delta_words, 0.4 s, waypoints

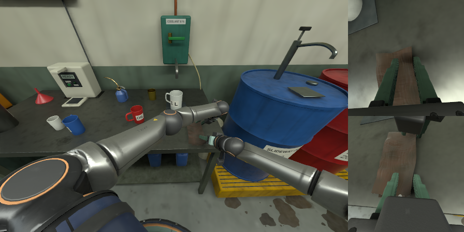R 168 506 424, -25 64 73, 95 31 5, 28. L 167 509 554, -24 84 49, 95 31 -7, 28. Camera 1396, 0 64 77, 100 0 0

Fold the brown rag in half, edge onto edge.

R right 14 up 6 away 1 tipaway 0 open 17 L right 14 up 7 near 1 tipaway 0 open 17
